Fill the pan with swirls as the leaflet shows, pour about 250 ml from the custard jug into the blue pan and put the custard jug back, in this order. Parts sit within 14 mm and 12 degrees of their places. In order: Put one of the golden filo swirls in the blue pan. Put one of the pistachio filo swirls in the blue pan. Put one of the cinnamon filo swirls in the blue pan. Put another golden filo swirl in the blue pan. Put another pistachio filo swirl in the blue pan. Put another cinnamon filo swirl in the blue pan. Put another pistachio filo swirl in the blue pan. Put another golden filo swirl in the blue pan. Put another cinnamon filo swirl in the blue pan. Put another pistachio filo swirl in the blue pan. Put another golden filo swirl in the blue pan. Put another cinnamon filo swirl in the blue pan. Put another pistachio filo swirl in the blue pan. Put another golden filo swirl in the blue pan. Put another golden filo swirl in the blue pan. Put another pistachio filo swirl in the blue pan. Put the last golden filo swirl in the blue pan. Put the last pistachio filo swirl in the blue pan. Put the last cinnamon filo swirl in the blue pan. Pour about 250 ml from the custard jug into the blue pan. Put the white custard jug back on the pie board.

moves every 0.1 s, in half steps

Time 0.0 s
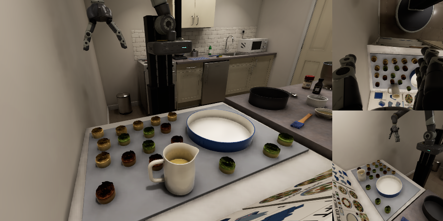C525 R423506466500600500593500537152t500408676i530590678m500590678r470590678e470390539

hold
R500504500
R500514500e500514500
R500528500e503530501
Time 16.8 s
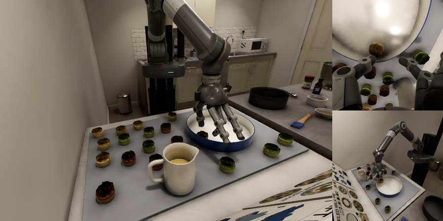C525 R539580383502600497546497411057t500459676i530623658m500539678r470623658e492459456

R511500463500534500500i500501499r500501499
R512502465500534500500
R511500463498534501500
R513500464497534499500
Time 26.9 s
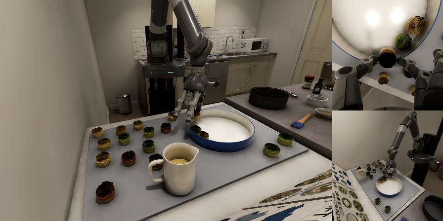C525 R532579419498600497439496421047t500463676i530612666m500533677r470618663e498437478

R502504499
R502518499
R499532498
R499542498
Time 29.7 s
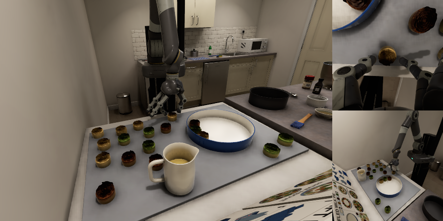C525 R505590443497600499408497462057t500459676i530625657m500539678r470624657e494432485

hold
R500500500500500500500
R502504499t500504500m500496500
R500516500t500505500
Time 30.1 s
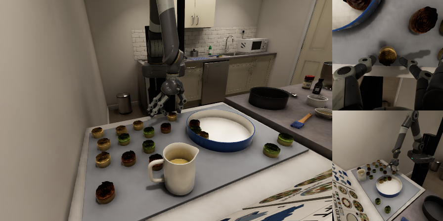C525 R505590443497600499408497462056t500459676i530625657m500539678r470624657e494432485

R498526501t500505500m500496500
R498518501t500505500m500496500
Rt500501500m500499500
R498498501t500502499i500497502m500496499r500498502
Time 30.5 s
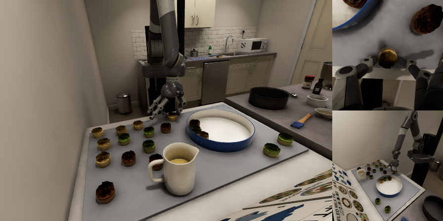C525 R505594443497600499408497462050t500463676i530625657m500536678r470624657e495434482

R498494501i500495504r500496503e491496504
R500478500t500503499i500493505r500495504
R502458499i500494505m500496500r500495504
R512436497
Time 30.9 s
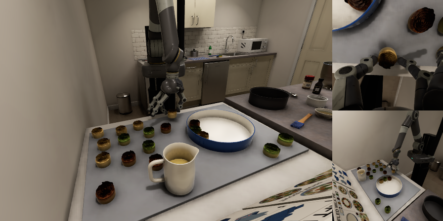C525 R505587443497600499408496462049t500463676i530617663m500535678r470619661e493432486

R527426491i500496503r500497503
R553440481i500496503r500497503
R576464473r500496504
R591484469
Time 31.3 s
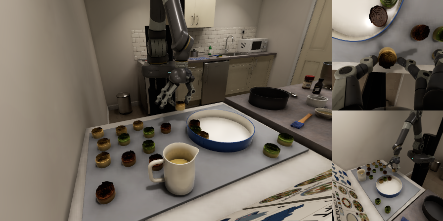C525 R518576438497600499408496462048t500463676i530613666m500535678r470616664e495428494

R593496468
R591502469r500502498
R586506471
R563516479
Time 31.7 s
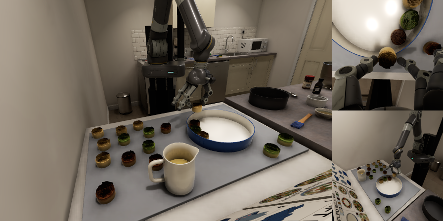C525 R538577432496600499408496462048t500464676i530613666m500534678r470616664e504432488

R536522487t500503500r500499501
R515514494r500496502
Rr500497502
hold
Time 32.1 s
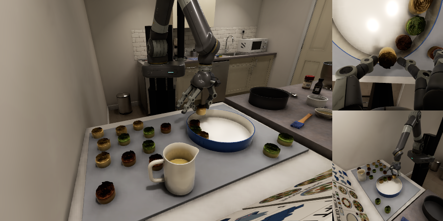C525 R541579431497600499408496462047t500464676i530613666m500534678r470613666e507435484

Rm500496499r500499500
R500502500
R500516500
R498532501
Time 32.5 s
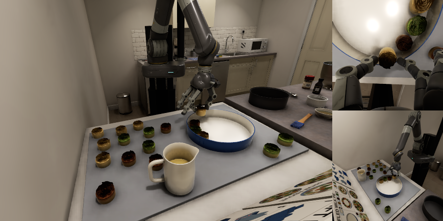C525 R541582431497600499408497462046t500464676i530613666m500534678r470612666e508436484

R497542499e505520474
R500544500e506522472
R500534500
R500524500
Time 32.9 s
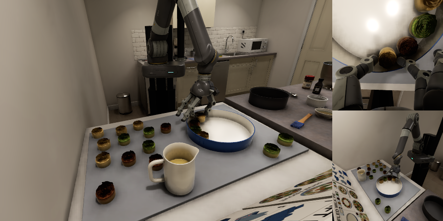C525 R541590430497600499408497461046t500464676i530613666m500534678r470612666e509440478

R500512500
R500504500
hold
hold
Rm500497500
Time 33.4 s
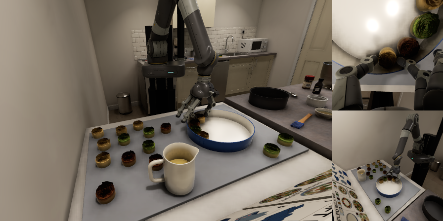C525 R541591430497600499408497462046t500465676i530613666m500534678r470612666e510441477

R500500500t500501500m500499500
Rt500499500m500501500
R500494500t500497500m500502500
R500476500t500496500m500504500
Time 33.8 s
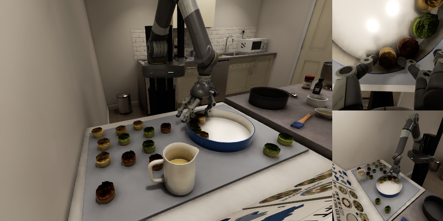C525 R541590430497600499408497462049t500463676i530613666m500536678r470612666e510441477

R503460497t500496500m500504500
R518452480t500496500i500504497r500505497
R538454456497498499500i500508494r500508495
R555472439497496499500i500509493r500508494
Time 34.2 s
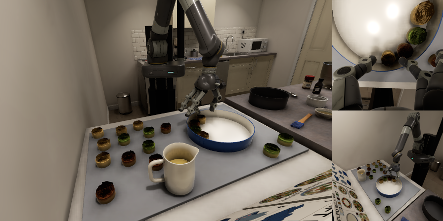C525 R547580424498600497408497461056t500459676i530618662m500539678r470619662e509438481

R562492429497496499500i500507494r500507495
R564500424497496499500i500504496r500505496
R565500426497496497500i500503498
R565500426495498498500r500501499
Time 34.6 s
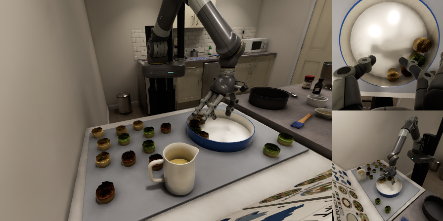C525 R562580407498600496409497458057t500459676i530624657m500539678r470624657e516447473

R565500426495498498500
R565500426495496498500
R565500426495496498500
R565500426495496498500
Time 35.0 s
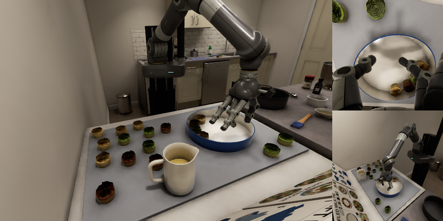C525 R576580391499600493410496456057t500459676i530625657m500539678r470624657e524460465

R565500426495496498500
R560500430494496496500
R556500436
R548508444497498497500
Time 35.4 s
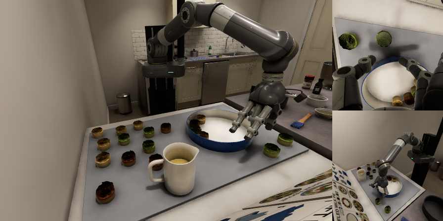C525 R590580376501600491411497454057t500459676i530624657m500539678r470624657e532478458

R541522453
R535530460497498497500
R523534471
R510540487
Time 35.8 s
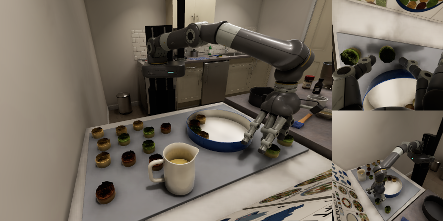C525 R596587369502600490412497453057t500459676i530624657m500539678r470624657e538499455

R503530497
hold
hold
hold
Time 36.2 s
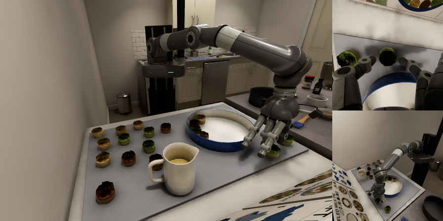C525 R596590369502599490412497453057t500459676i530624657m500539678r470624657e538501454

R500500500498500501500
R500504500t500505500m500495500
R498518501
R496528500t500505500m500495500
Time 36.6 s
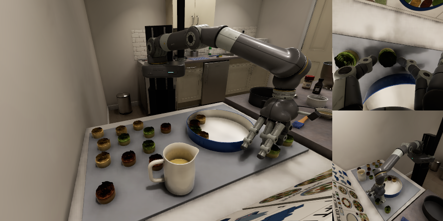C525 R596593369502599489412496453050t500462676i530624657m500535678r470624657e538502454

Rt500505500m500495500
Rt500501500m500498500
R501498502t500502499i500498502m500495499r500496503
R501490502i500496504r500494505
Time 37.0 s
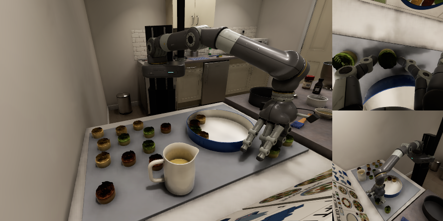C525 R596593369502599489412496453049t500463676i530624658m500535678r470622659e538502454

R500472500t500503499i500495504r500492506
R495448504i500496503r500494505
R488426518500504500500i500497503r500495504
R479422534500508500500i500495504e475392517
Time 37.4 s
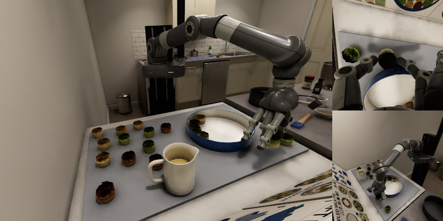C525 R595583370502599489411496454048t500463676i530619662m500534678r470616664e537492456

R471448551503514501500
R462476561503516501500i500498501r500498501
R457490569503518501500i500499501
R451494581503522501500i500498501
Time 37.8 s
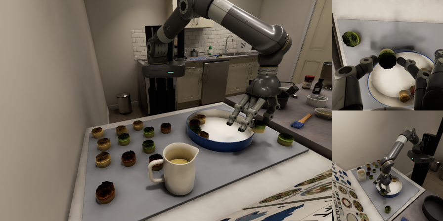C525 R586576385500599489406497467048t500463676i530615665m500534678r470613666e530469462

R446498589503524501500
R445500592505524502500i500500499
R445500592505524502500i500500499
R446500589503524503500
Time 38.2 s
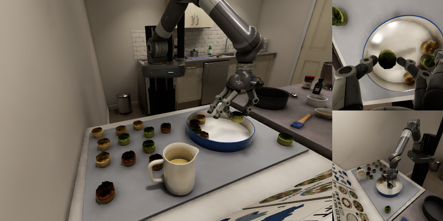C525 R575576403499600491402497483047t500463676i530613665m500534678r470613666e525451473

R446500589503524501500
R447500591504522500500
R444500590505522502500
R445502587505524502500
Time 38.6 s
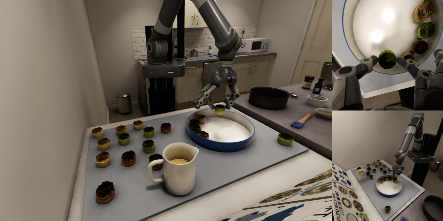C525 R561576425497600493400497503047t500463675i530613665m500533678r470613666e520439485

R454510577503520501500
R466518555503514501500
R482520529503508501500
R494512511
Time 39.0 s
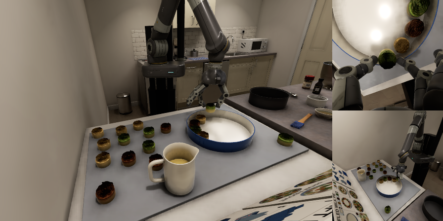C525 R554579436496600495401497513047t500463675i530613665m500533678r470613666e518435491

hold
hold
hold
R500516500
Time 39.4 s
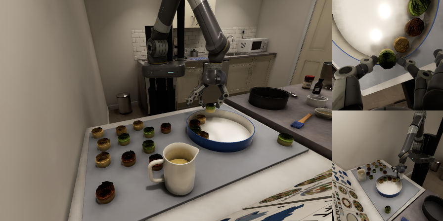C525 R554580436496600495401497513047t500463675i530613665m500533678r470613666e518435491

R500534500
R500542500e513522473
R499542498500502500500
R499534498
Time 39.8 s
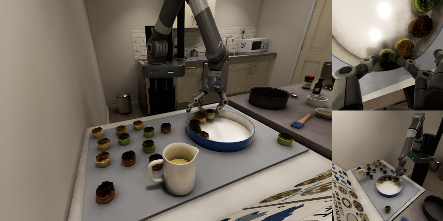C525 R554589436496600495401496513047t500463675i530613665m500533678r470613666e521439486

R500526500500500500500
hold
R500502500
hold
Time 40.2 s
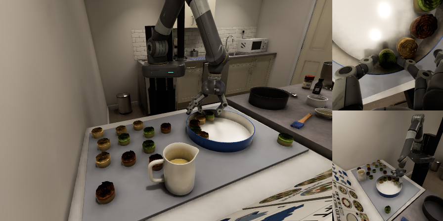C525 R555591436496600495401496513047t500463675i530613665m500533678r470613666e522441484

hold
R500502500t500501500m500498500
Rt500499500m500499500
R498498501t500498500m500502500
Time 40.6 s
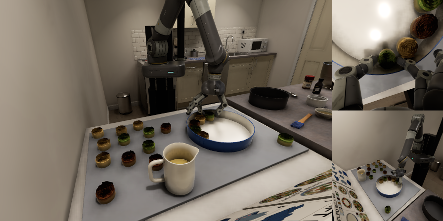C525 R555592436496600495401496513047t500463676i530613665m500533678r470613666e522441484

R500492500t500497500m500503500
R500476500t500496500m500504500
R497456499t500497500i500504497m500504500r500504497
R489434489500502500500i500507495r500508494
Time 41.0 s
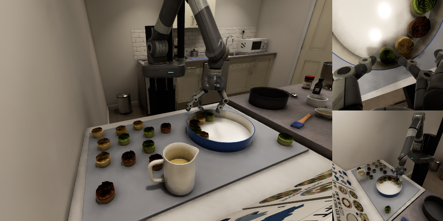C525 R554584436496600495401497513055t500460675i530614664m500538678r470614665e520439487

R478424477498504501500i500509494m500502500r500509493
R455448454496506502500i500508495r500507494
R437482435496510502500r500505496
R428500426496512502500i500502498
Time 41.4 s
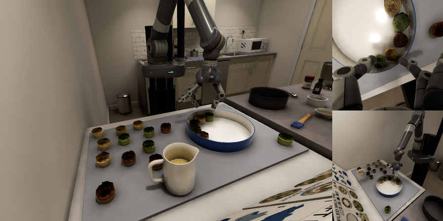C525 R543575424495600493402496519056t500459675i530623658m500539678r470624658e513434489

R426500424496510500500
R427498426494510500500i500503497
R427500426494510502500
R428502426494510502500e475516465
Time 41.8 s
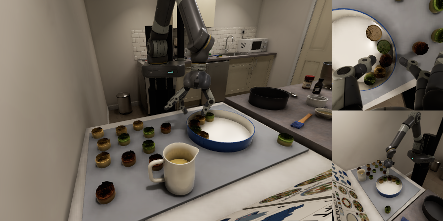C525 R527575407494599490404497527056t500459675i530622659m500539678r470624657e509437482

R428500426494512502500
R428498426494512502500
R429500427494510502500
R428500426494510502500
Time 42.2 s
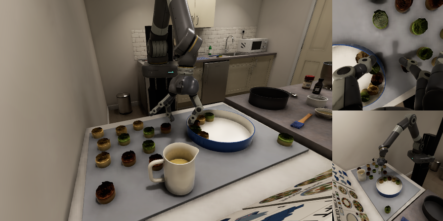C525 R511575390491599487406496535056t500459675i530622659m500539678r470624657e504442474

R428500426492510501500
R428500426492510501500
R428500426494510502500
R428500426494510502500
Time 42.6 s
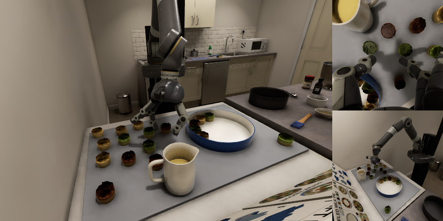C525 R495575373489598484410497543056t500459675i530622659m500539678r470624657e499448465

R429500427493510503500
R429498427493512503500
R428498426493512503500
R430500425494510502500e469550461
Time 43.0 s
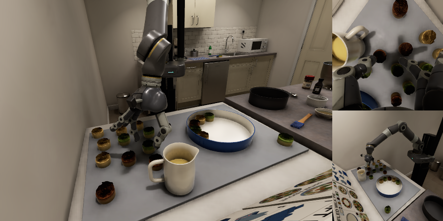C525 R479575357485597481414497550056t500459675i530622659m500539678r470624657e494458457

R428502426494510502500e466556460
R427500426493510505500e469560461
R431500427493510505500e471566462
R434502430494510502500
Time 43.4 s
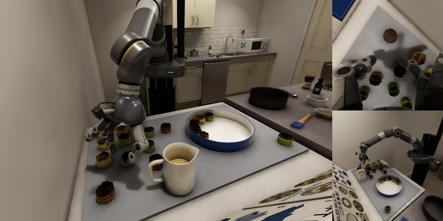C525 R464575340481596479418496557056t500459675i530622659m500539678r470624657e487472448

R436504433494510502500
R448528446494508502500
R464560461494504502500
R480570478
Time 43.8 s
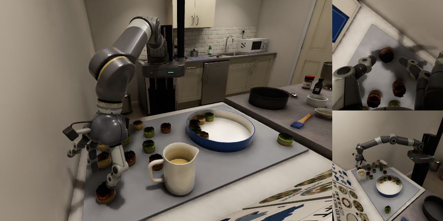C525 R453584329479595478421496562056t500459675i530622659m500539678r470624657e481492440

R494558490
R499532498
R500512500
R502500499
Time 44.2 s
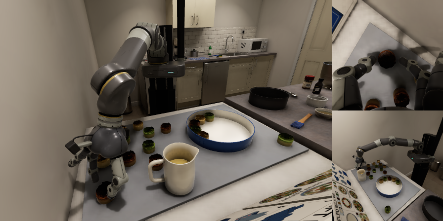C525 R453590329479595478421497561056t500459675i530622659m500539678r470624657e480498439

hold
hold
hold
R501516502t500504500i500502498m500495500
R499528503
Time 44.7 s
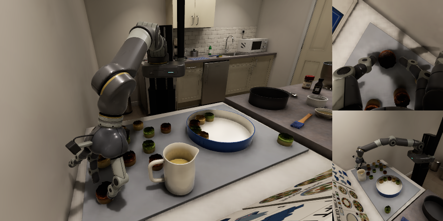C525 R453591329479595477421497561055t500460675i530622659m500538678r470624657e480498439

R499522503t500504500m500495500
Rt500504500m500495500
R501498502t500502500i500502498m500496499r500499501
R500492500i500500499r500495504
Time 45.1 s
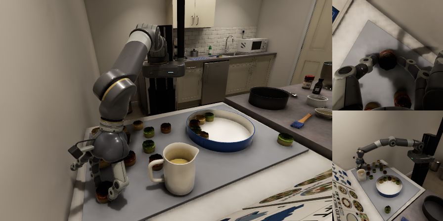C525 R453594329479595477421497561049t500462676i530621660m500535678r470624657e480499439

R499476498i500499501r500493506
R500454500i500499500r500493506
R501426502t500503500i500501499r500494505
R501406502
